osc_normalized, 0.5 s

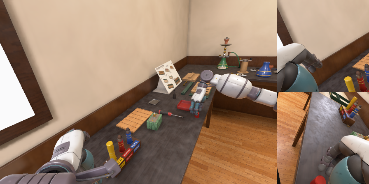R 524 -527 53, -1 -1 -100, 29 96 -1, 42, tips 22 27 153, 34 89 155, 9 89 154. L 646 228 265, 27 -37 -89, -86 32 -40, 119, tips 22 14 152, 30 -130 154, 6 -130 154. Base. Camera 327 346 592, 59 -70 -40, -79 -61 -10

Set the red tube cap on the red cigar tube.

[0.001, 0.000, -0.089, 0.000, 0.000, 0.000, 0.29, 0.000, 0.000, 0.000, 0.000, 0.000, 0.000, 0.000, 0.000, 0.000, 0.000, 0.000, 0.000, 0.000, 0.000, 0.000, -1.00, 0.000, 0.000, 0.000, 0.000, 0.000, 0.000, 0.000, 0.000, 0.000, 0.000, 0.000, 0.000]
